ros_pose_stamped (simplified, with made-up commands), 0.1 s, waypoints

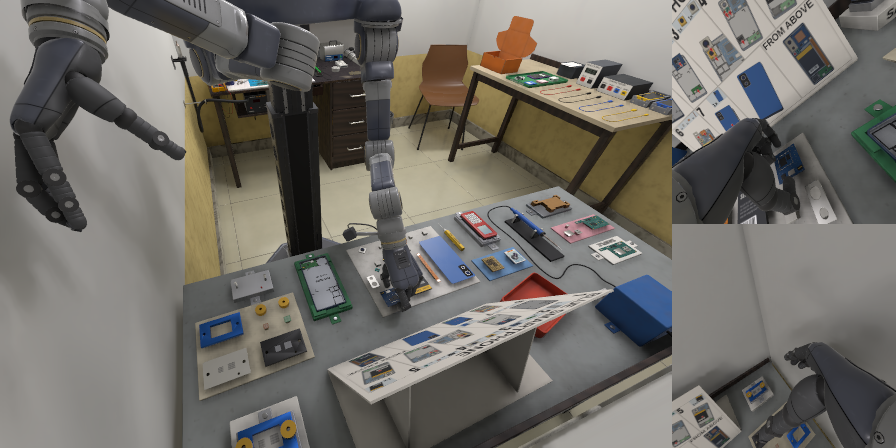R 613 -332 471, 38 43 -82, 58 -80 -15, 96, tips 15 -12 123, 21 106 124, 4 106 125, -13 107 122, -28 104 102. L 583 64 15, 2 0 -100, -100 -2 -2, 30, tips 16 -16 107, 16 -78 108, 6 -43 74, -10 -40 66, -21 -39 60. Base. Camera 933 -218 654, -69 25 -68, 34 94 1
right_pose: {position: {x: 0.6129, y: -0.3319, z: 0.4712}, orientation: {x: -0.913, y: -0.275, z: -0.256, w: 0.160}}
right_gripper: {position: 0.0960}
right_thumb: {thumb_x: 0.0149, thumb_y: -0.0120, thumb_z: 0.1231}
right_index: {index_x: 0.0211, index_y: 0.1057, index_z: 0.1242}
right_middle: {middle_x: 0.0039, middle_y: 0.1063, middle_z: 0.1253}
right_ring: {ring_x: -0.0125, ring_y: 0.1067, ring_z: 0.1216}
right_little: {little_x: -0.0281, little_y: 0.1044, little_z: 0.1022}
left_pose: {position: {x: 0.5829, y: 0.0641, z: 0.0149}, orientation: {x: -0.714, y: 0.700, z: -0.008, w: 0.008}}
left_gripper: {position: 0.0297}
left_thumb: {thumb_x: 0.0157, thumb_y: -0.0158, thumb_z: 0.1074}
left_index: {index_x: 0.0161, index_y: -0.0776, index_z: 0.1077}
left_middle: {middle_x: 0.0064, middle_y: -0.0433, middle_z: 0.0741}
left_ring: {ring_x: -0.0098, ring_y: -0.0401, ring_z: 0.0659}
left_little: {little_x: -0.0214, little_y: -0.0392, little_z: 0.0595}
base: {forward: 0.0000, left: 0.0000, turn_left: 0.000}

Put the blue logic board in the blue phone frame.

right_pose: {position: {x: 0.6137, y: -0.3322, z: 0.4717}, orientation: {x: -0.913, y: -0.275, z: -0.255, w: 0.161}}
left_pose: {position: {x: 0.5829, y: 0.0641, z: 0.0109}, orientation: {x: -0.714, y: 0.700, z: -0.009, w: 0.009}}
left_gripper: {position: 0.0291}
left_thumb: {thumb_x: 0.0158, thumb_y: -0.0157, thumb_z: 0.1072}
left_index: {index_x: 0.0160, index_y: -0.0775, index_z: 0.1081}
left_middle: {middle_x: 0.0064, middle_y: -0.0433, middle_z: 0.0742}
left_ring: {ring_x: -0.0099, ring_y: -0.0409, ring_z: 0.0652}
left_little: {little_x: -0.0212, little_y: -0.0392, little_z: 0.0596}
base: {forward: -0.0008, left: 0.0001, turn_left: 0.000}
